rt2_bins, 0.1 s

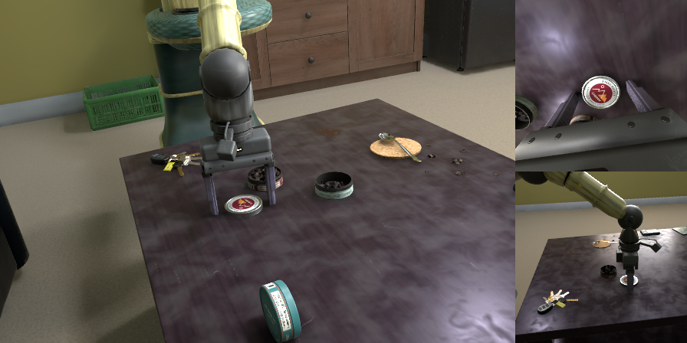R 721 -51 14, 1 0 -100, -7 -100 0, 88. Camera 1437 -160 419, -88 17 -44, 24 96 -11

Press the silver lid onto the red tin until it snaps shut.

0 128 128 128 128 128 128 50
